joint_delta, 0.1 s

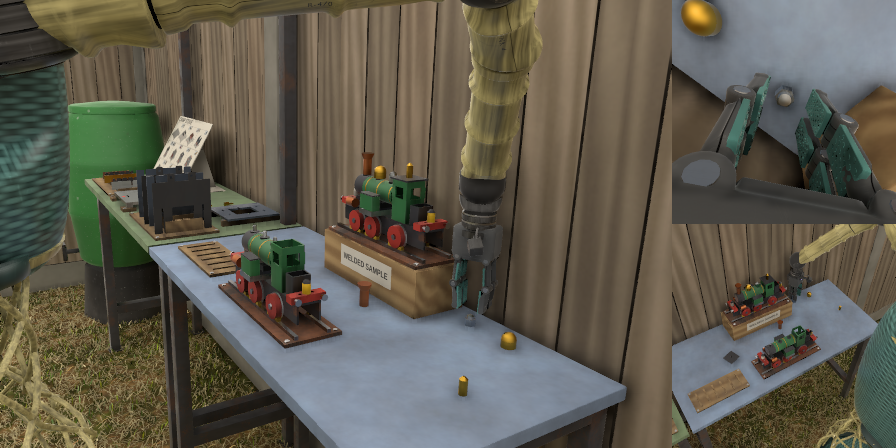R joints 104 39 34 85 -70 -46 22, 798 -376 56, 0 0 -100, -17 99 0, 38. Torso joints 793. Base. Camera -166 -903 484, 71 65 -26, 68 -73 2

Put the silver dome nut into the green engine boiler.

R495498500496501504499500 B500500500
